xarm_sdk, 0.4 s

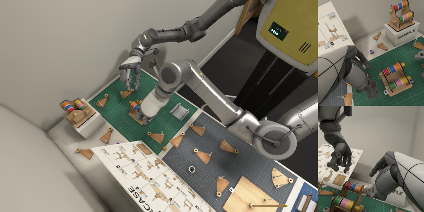R 646 -267 122, 42 69 -58, 67 20 72, 21, tips 14 24 134, 16 77 136, 7 47 80, -11 43 71. L 649 -135 119, -7 -27 -96, -95 -26 15, 21, tips 15 -25 122, 17 -77 124, 7 -47 80, -11 -43 71. Base. Camera 773 181 737, -24 -43 -87, -84 55 -4
right.set_servo_cartesian([645.8, -266.7, 122.4, 129.1, -22.2, 131.4])
right.set_gripper_position(176)
right.move_thumb(14.2, 24.2, 134.2)
right.move_index(16.5, 77.0, 135.5)
right.move_middle(6.7, 46.9, 80.1)
right.move_ring(-10.9, 43.3, 71.5)
left.set_servo_cartesian([648.5, -135.4, 118.8, 171.3, -14.0, -72.5])
left.set_gripper_position(175)
left.move_thumb(15.4, -24.5, 122.4)
left.move_index(16.9, -77.4, 124.0)
left.move_middle(7.1, -46.8, 79.9)
left.move_ring(-10.8, -43.2, 70.9)
base.move(0.0, 0.0, 0.0)

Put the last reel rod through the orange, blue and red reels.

right.set_servo_cartesian([625.7, -265.4, 157.1, 128.9, -22.3, 131.6])
right.set_gripper_position(257)
right.move_thumb(12.8, 17.7, 134.2)
right.move_index(15.7, 83.6, 135.5)
right.move_middle(6.7, 46.8, 80.1)
right.move_ring(-10.9, 43.0, 70.7)
left.set_servo_cartesian([632.1, -129.6, 152.5, 170.9, -13.8, -72.5])
left.set_gripper_position(255)
left.move_thumb(13.9, -17.6, 123.4)
left.move_index(16.3, -83.2, 124.9)
left.move_middle(7.1, -46.8, 80.0)
left.move_ring(-10.8, -43.1, 70.9)
base.move(0.0, -0.1, 0.0)
